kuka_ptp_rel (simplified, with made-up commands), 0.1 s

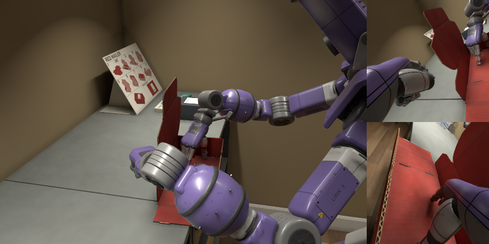R joints 89 14 -51 80 68 -75 -30, 561 53 813, 1 0 -100, 20 98 1, 72, tips 15 -13 123, 15 106 124, 6 43 75, -10 40 66. L joints 59 44 20 89 85 -87 -43, 548 379 933, 31 -29 -91, -68 60 -42, 0, tips 34 -81 94, 29 -115 119, 5 -40 70, -10 -37 67. Torso joints 329. Base. Camera 152 1011 1385, 40 -84 -37, -90 -43 0

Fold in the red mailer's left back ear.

R: GRIP(68.2)
L: SET_thumb({thumb_x -0.8, thumb_y 1.1, thumb_z 0.7})
L: SET_middle({middle_x 0.0, middle_y -0.5, middle_z -2.9})
L: SET_ring({ring_x -0.3, ring_y -0.4, ring_z -1.7})
